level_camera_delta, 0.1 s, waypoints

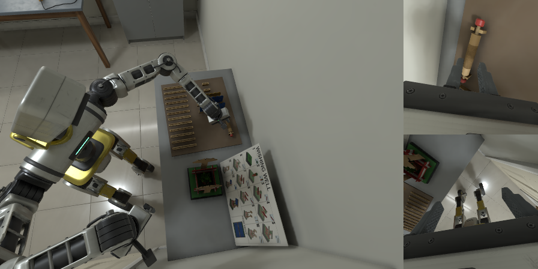R -156 674 -18, 0 100 0, -50 0 -86, 110. L 178 1041 531, 48 87 10, -84 49 -21, 28. Base. Camera 1123, 4 92 40, 100 -4 0

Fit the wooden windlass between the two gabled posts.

R500500500500500501500 L510518508501504499500 B500500500
